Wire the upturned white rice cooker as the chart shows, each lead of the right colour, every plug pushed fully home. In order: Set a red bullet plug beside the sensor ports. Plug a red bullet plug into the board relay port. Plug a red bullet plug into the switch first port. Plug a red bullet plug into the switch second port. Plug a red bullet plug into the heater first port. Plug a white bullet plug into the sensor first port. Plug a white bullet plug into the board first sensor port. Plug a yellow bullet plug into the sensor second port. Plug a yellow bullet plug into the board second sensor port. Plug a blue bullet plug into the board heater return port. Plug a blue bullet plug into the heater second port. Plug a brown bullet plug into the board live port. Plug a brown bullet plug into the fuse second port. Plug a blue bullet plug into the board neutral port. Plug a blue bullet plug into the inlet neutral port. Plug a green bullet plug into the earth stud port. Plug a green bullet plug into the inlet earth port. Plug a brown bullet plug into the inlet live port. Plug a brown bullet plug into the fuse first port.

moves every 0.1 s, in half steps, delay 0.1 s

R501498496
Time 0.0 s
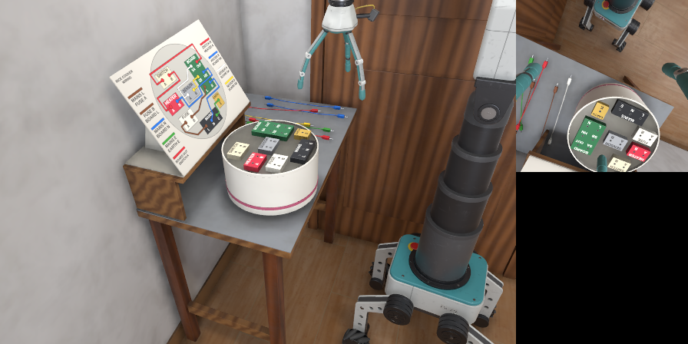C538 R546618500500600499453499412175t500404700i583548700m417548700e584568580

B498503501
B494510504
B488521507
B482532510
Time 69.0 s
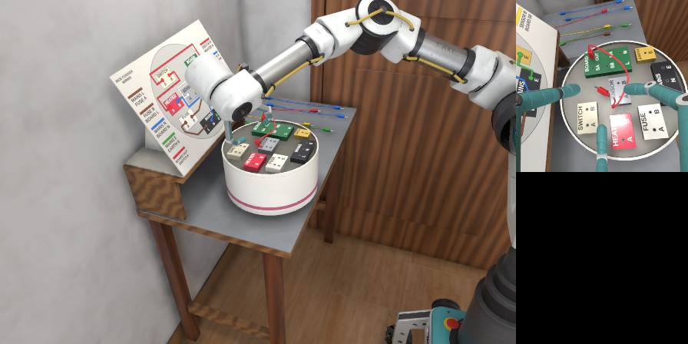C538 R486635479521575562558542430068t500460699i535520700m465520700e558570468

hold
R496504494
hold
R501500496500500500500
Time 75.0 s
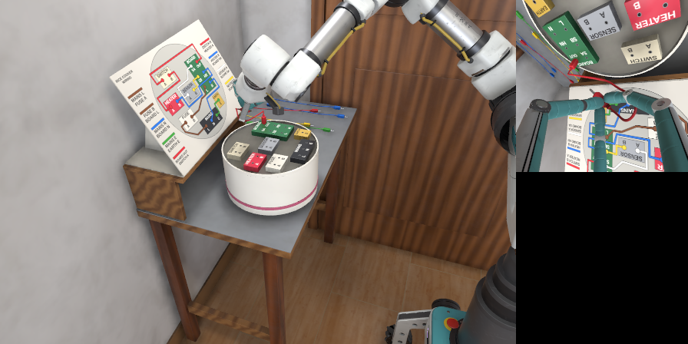C538 R485628490479572566403495474004t500496697i511503700m490502699e577552487

Rt500498501m505500499
Rt500498501i495500499m505501499
R503498497m504501499
hold
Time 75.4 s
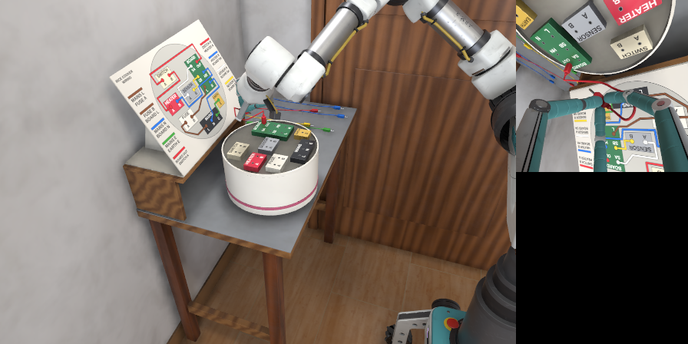C538 R485628489475572565403481485007t500494699i511504700m490503700e578551488

R501498496502500501500t500499500
R500498494498508512500i496500499
R498500487491526539500
R498502482481544563500e499514523
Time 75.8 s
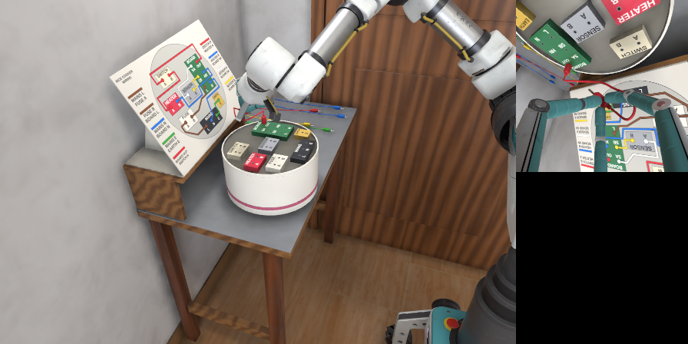C538 R485628488474571566404477487008t500493699i511504700m489503700e578551488

R496506482473554580500e499522535
R494508481469556587500
R492512480464556587500
R490518473464550581500
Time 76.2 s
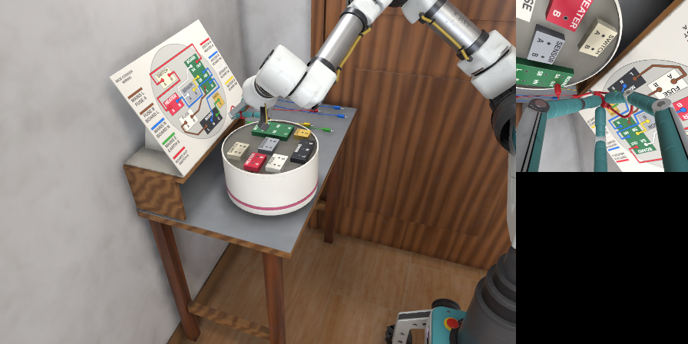C538 R483629486463566565423439519008t500493699i511504700m489503700e578553492

R481530464469540568500
R475546460477528549500e467534491
R480560466486516529500e463536483
R487564477
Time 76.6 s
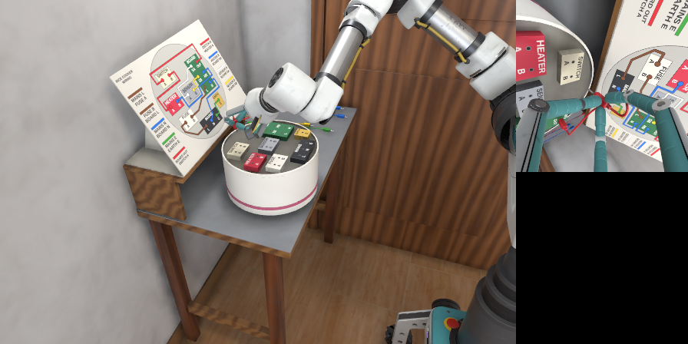C538 R479635480454562564457422545008t500493699i511505700m489503700e576557494

R496556488
R500540494
R502522494
hold
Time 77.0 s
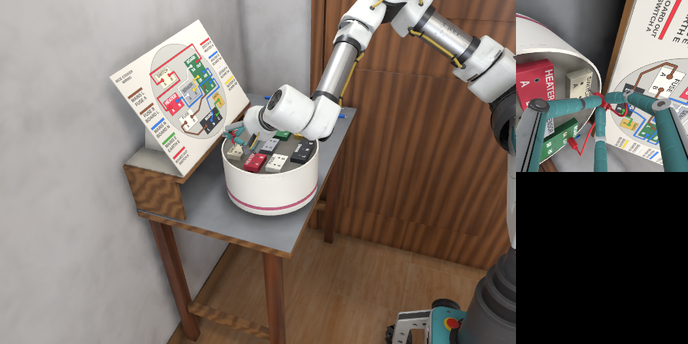C538 R478644478453561563461421547008t500493699i511505700m489503700e571562492

hold
hold
hold
hold
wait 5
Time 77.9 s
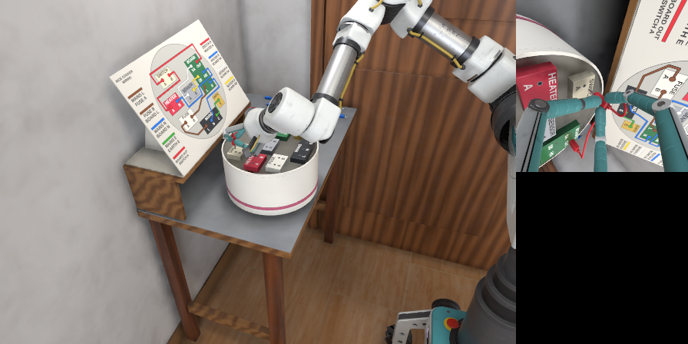C538 R478645478453561563460421547008t500493699i511505700m489504700e571563492

hold
hold
hold
hold
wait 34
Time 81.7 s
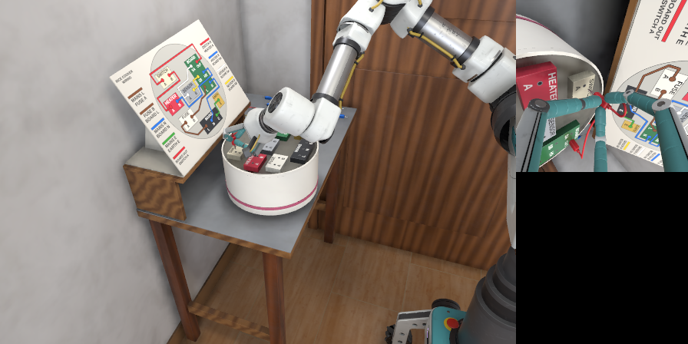C538 R478645478453561563460421547008t500493699i511505700m489504700e571563492

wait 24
R503500499503502503500
R503502497506502506500
R506506496511500510500
R506508496513500511500e483522494
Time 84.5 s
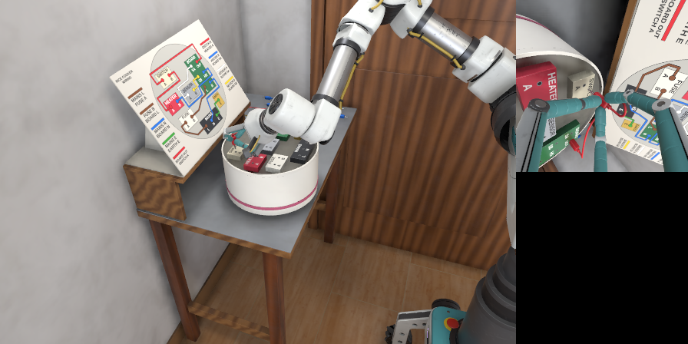C538 R478645478452560564462420546008t500493699i511505700m489504700e570563492

R506510496512500508500e482530502
R503512497e482536509
R501512496
R501508496
